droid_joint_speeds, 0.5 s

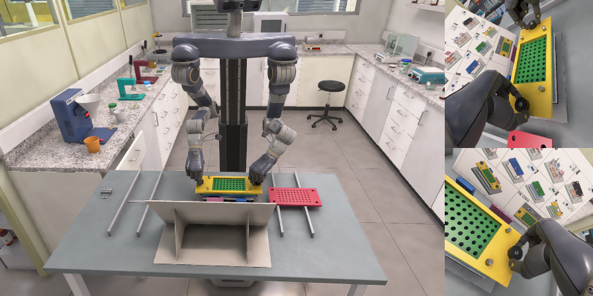R joints 33 -31 -32 124 -10 -60 -11, 337 -146 103, 0 -1 -100, 100 5 0, 12, tips 15 27 124, 15 64 126, 7 45 63, -10 43 56, -22 42 51. L joints 13 -9 -11 115 31 -87 -59, 341 106 104, 0 0 -100, -50 87 0, 13, tips 16 -27 124, 15 -66 125, 7 -45 63, -10 -43 56, -22 -41 51. Torso joints 743. Base. Camera 1283 -4 854, -85 -4 -52, -3 100 -2

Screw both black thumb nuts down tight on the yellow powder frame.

[0.16, 0.05, -0.71, -0.21, -1.34, -0.39, 1.93, 1.00, 0.000, 0.000, 0.000, 0.000, 0.000, 0.000, 0.000, 0.000, 0.000, 0.000, 0.000, 0.000, 0.000, 0.000, 0.000, -0.02, 0.33, 0.04, -0.28, 0.25, -0.49, -0.62, 1.00, 0.000, 0.000, 0.000, 0.000, 0.000, 0.000, 0.000, 0.000, 0.000, 0.000, 0.000, 0.000, 0.000, 0.000, 0.000, -0.002, 0.000, 0.000, 0.000]
